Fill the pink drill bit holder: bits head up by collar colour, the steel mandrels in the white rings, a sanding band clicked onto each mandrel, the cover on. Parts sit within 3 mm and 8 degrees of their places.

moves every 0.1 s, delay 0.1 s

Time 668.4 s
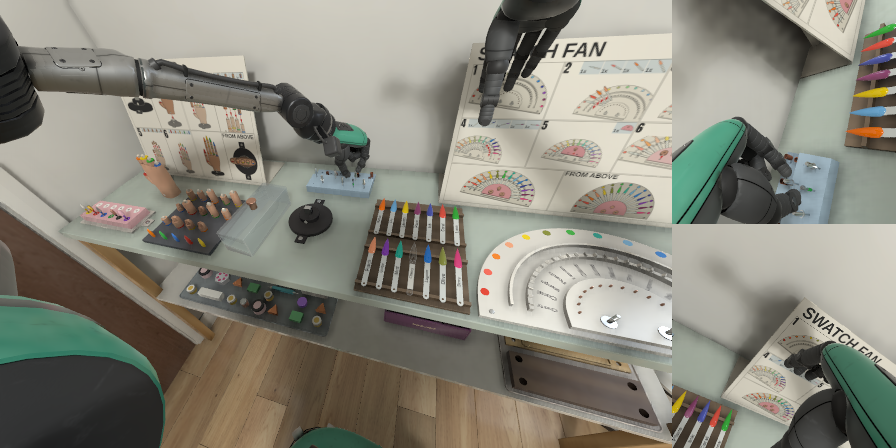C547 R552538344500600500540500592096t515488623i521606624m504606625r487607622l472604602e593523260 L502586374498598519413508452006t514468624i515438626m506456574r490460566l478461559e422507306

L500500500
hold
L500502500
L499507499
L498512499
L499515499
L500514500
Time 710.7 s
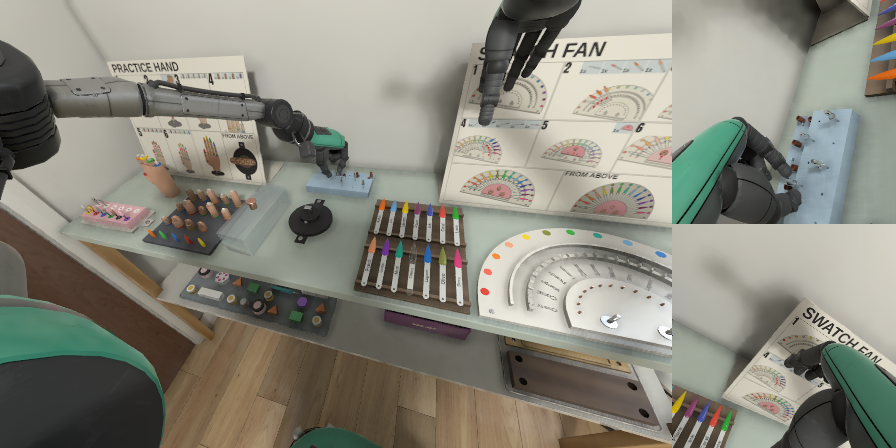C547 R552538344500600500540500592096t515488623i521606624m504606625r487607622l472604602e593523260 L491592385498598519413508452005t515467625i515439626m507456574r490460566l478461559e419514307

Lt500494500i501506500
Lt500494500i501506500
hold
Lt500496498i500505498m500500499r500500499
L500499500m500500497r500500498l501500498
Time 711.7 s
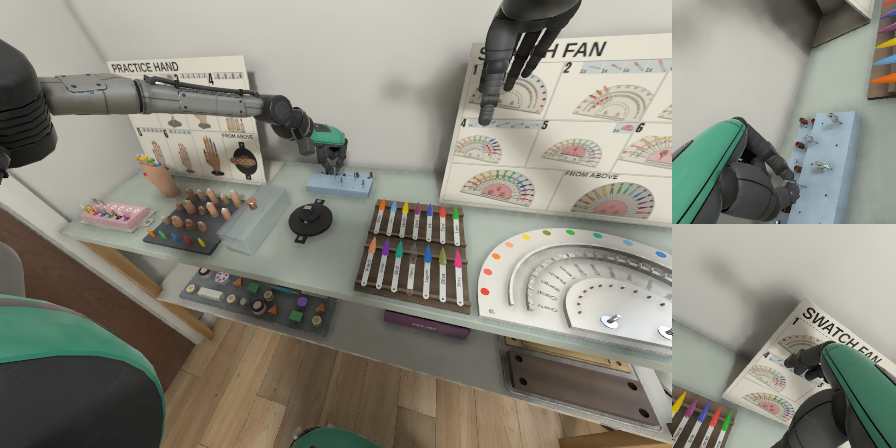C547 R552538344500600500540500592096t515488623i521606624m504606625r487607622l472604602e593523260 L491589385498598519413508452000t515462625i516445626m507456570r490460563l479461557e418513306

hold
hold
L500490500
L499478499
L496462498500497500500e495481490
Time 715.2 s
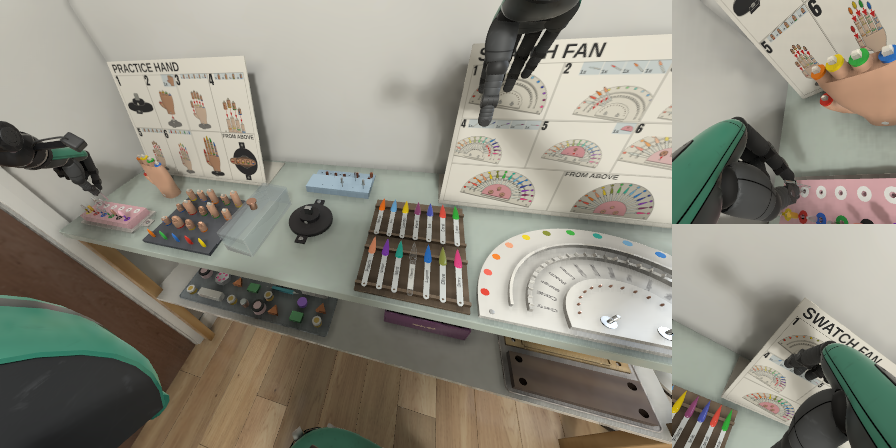C547 R552538344500600500540500592096t515488623i521606624m504606625r487607622l472604602e593523260 L344584370482598503525508403000t515462625i516445626m507456569r490459562l479460556e384514268

hold
hold
hold
hold
L500501499
L500502498
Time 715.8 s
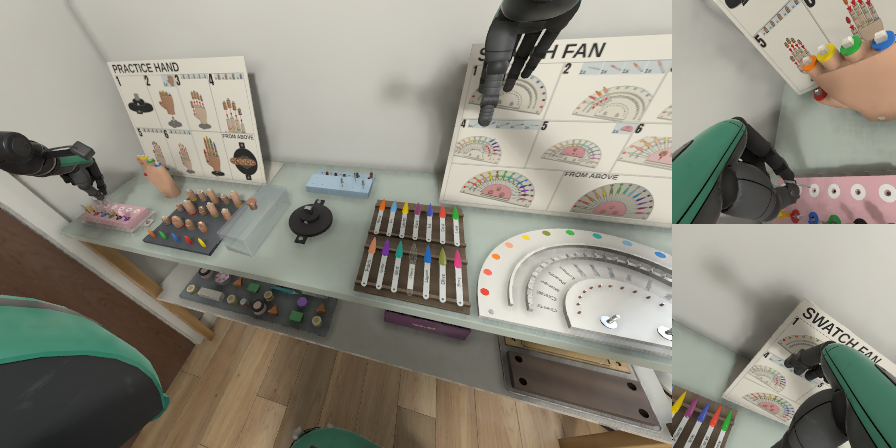C547 R552538344500600500540500592096t515488623i521606624m504606625r487607622l472604602e593523260 L344586370481598503525508403000t515462625i516445626m507456569r490459562l479460556e384515268

L500503498
L500503499
L501503499
L500503499
L500503500
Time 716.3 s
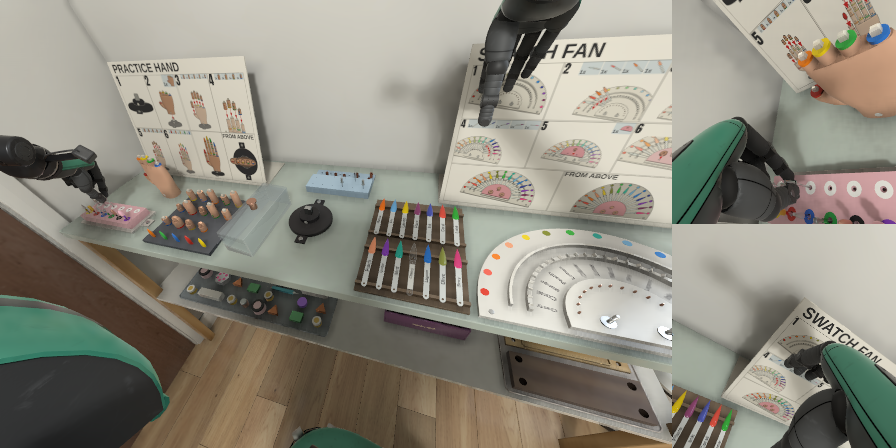C547 R552538344500600500540500592096t515488623i521606624m504606625r487607622l472604602e593523260 L345587369481598503525508403000t515462625i516445626m507456569r490459562l479460556e384515268

L500504500
L501505500
L500506500
L500506500
L500505500
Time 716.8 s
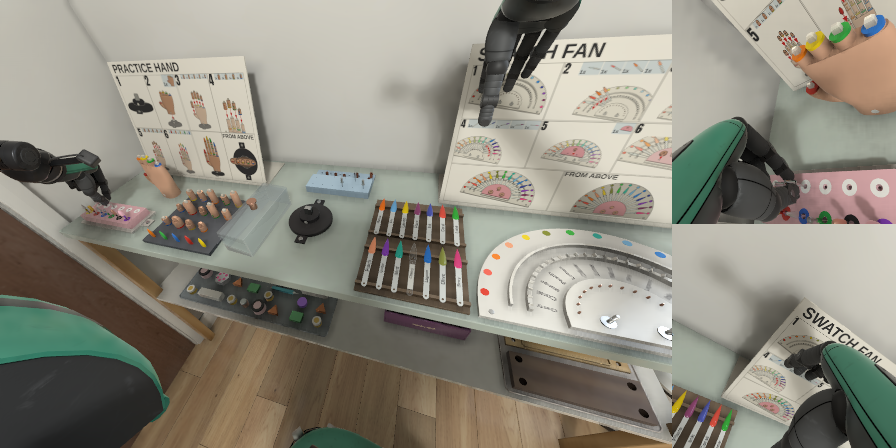C547 R552538344500600500540500592096t515488623i521606624m504606625r487607622l472604602e593523260 L345590369481598503525508403000t515462625i516445626m507456569r490459562l479460556e384516269

L500503499
hold
hold
L500500500
hold
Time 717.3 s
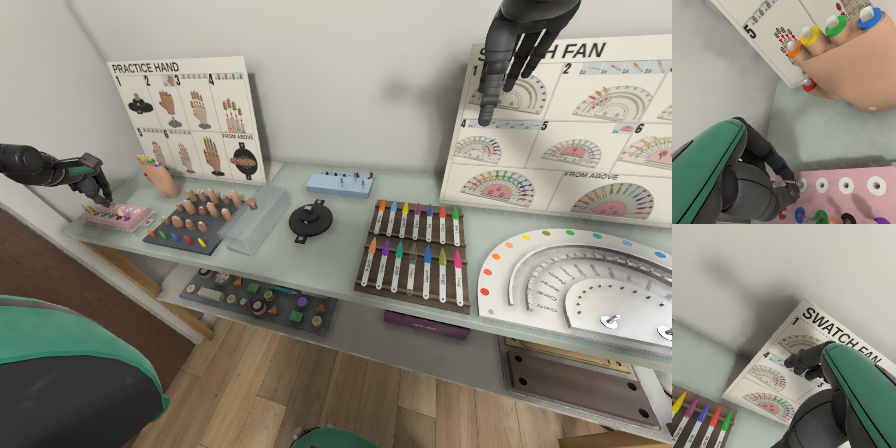C547 R552538344500600500540500592096t515488623i521606624m504606625r487607622l472604602e593523260 L345591369481598503525508403000t515462625i516445626m507456569r490459562l479460556e384516269

Lt501497499i501503499
Lt500499500i500501500
Lt500501500i500499500
Lt500501500i500499500
Lt500502500i500498500
Lt500503500i500497500
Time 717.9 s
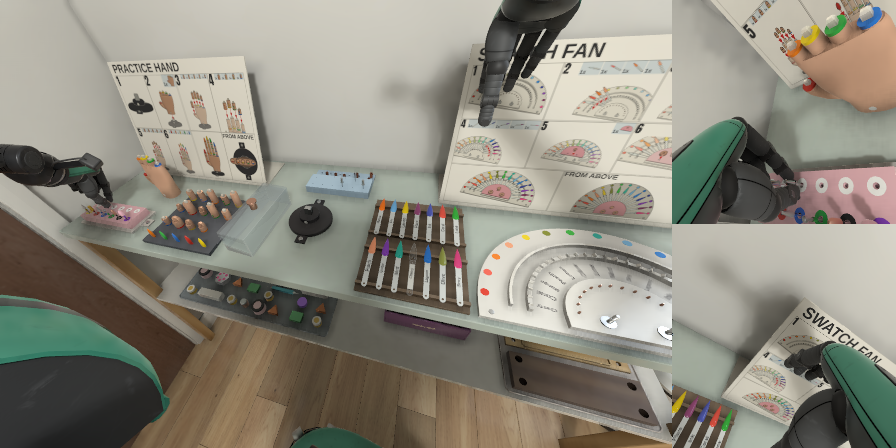C547 R552538344500600500540500592096t515488623i521606624m504606625r487607622l472604602e593523260 L345591369481598503525508403000t515463625i516444626m507456569r490459562l479460556e384516269

Lt500504500i499496500
Lm500500502r500500502l500500501
Lm500501503l500500502
Lm500501503r500501503
L500498500i500499500m500500502r500500502
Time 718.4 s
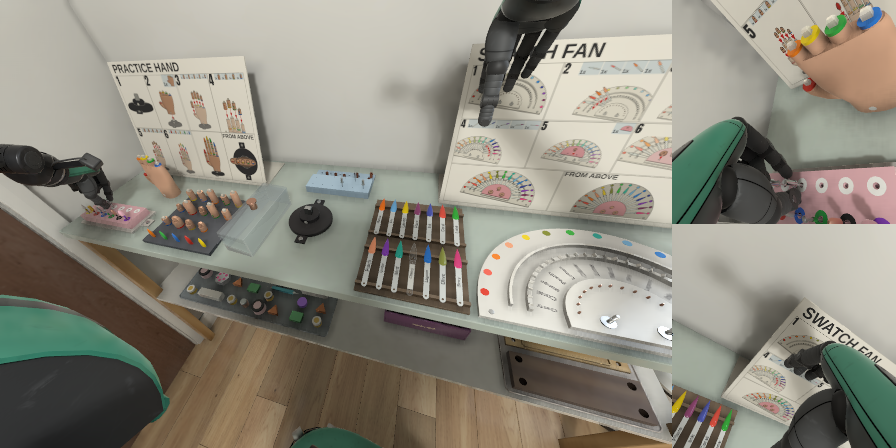C547 R552538344500600500540500592096t515488623i521606624m504606625r487607622l472604602e593523260 L345591369481598503525508403004t515467625i515440626m507457571r490459563l478460557e384516269

L500490500m500500502r500500502l500500501
L501479499500501500500
L505465498500504500500l500501501
L512456497500507500500
L525454495500509500500
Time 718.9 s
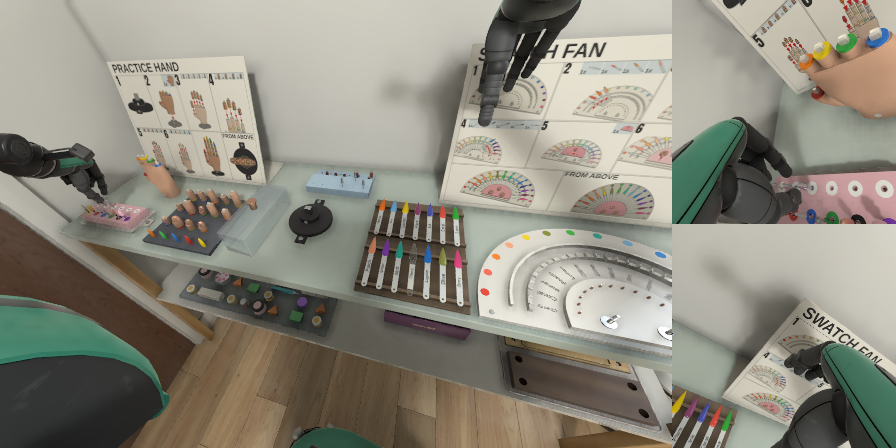C547 R552538344500600500540500592096t515488623i521606624m504606625r487607622l472604602e593523260 L346581369481598504521508403005t515467625i515439626m507457574r490459566l478460559e384512265

L537461493500510500500
L548474491500511500500e506475480
L555485490500512499500e506477482
L558494489499513499500
L559497489499513499500
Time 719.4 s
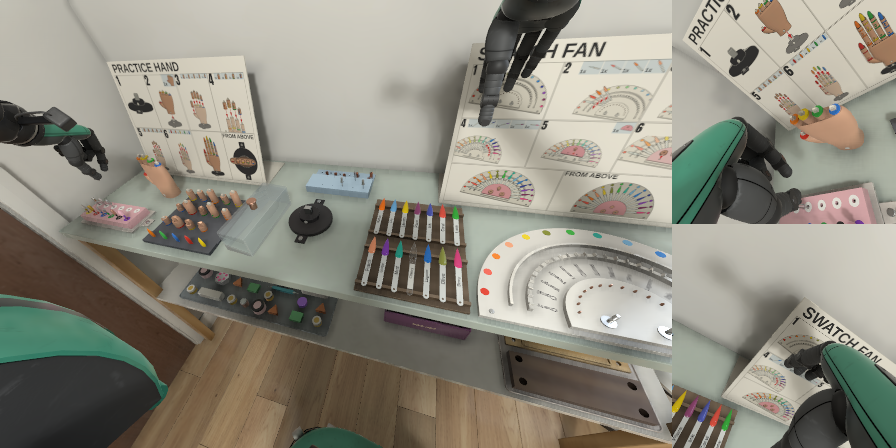C547 R552538344500600500540500592096t515488623i521606624m504606625r487607622l472604602e593523260 L367567365482598508503508400005t515467625i515439626m507457574r490459566l478461559e386500256

L559500488499514500500
L559500489500514499500
L559499489500514499500e504493492
L559500489500514499500e504493495
L558499489500515500500e503495498
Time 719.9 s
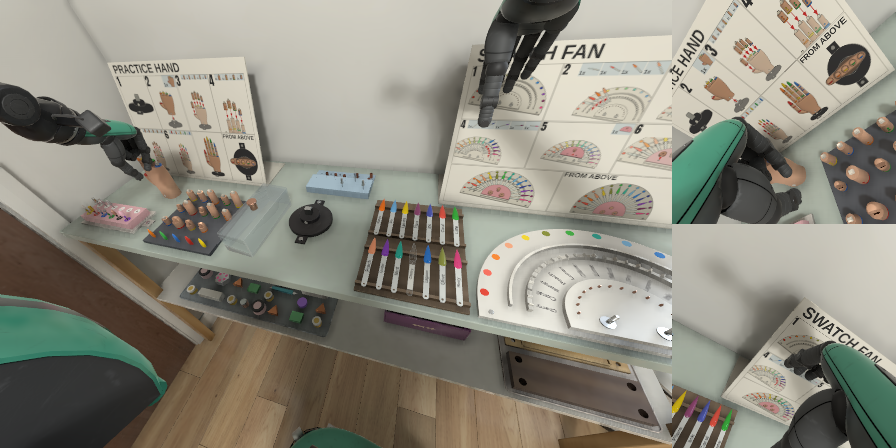C547 R552538344500600500540500592096t515488623i521606624m504606625r487607622l472604602e593523260 L396566360484598511480508402005t515467625i515439626m507457574r490459566l478461559e389495251

L558499489500515499500e501498501
L558500490499515499500
L559500492499515499500
L560500495500515500500
L560500497500515499500e502505520
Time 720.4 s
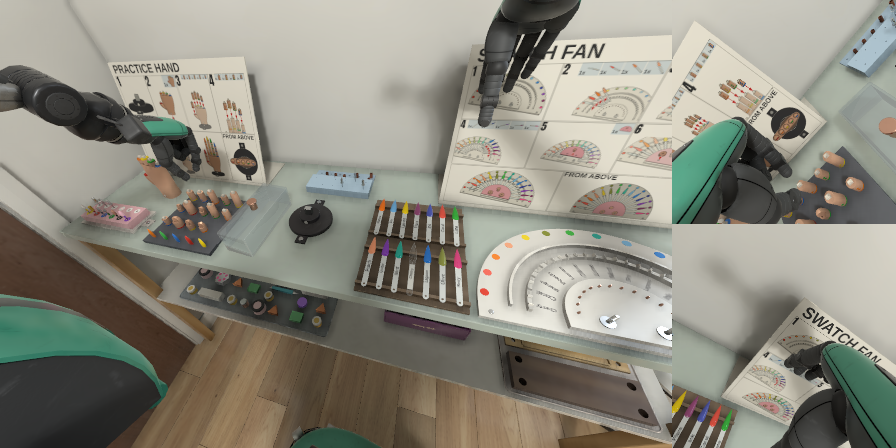C547 R552538344500600500540500592096t515488623i521606624m504606625r487607622l472604602e593523260 L426566356487598514456507411005t515467625i515439626m507457574r490459566l478461559e389495255

L559500500500514499500
L558500504500514499500
L558500508500514499500
L557500512500514499500e507517542
L556500517500514500500e516510544
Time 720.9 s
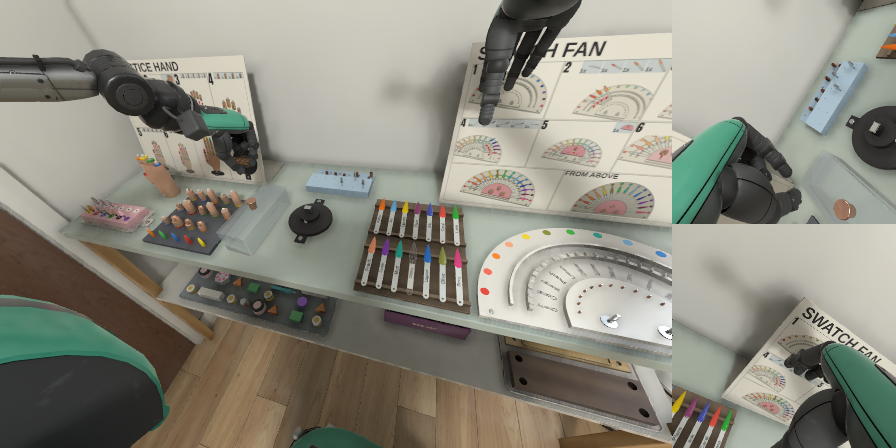C547 R552538344500600500540500592096t515488623i521606624m504606625r487607622l472604602e593523260 L455566358491598517435507424005t515467625i515439626m507457574r490459566l478461559e391501271

L555500520501513500500e526500543
L554502523501513499500e534495541
L553504525501512498500
L551512526500512499500
L547520524501511499500
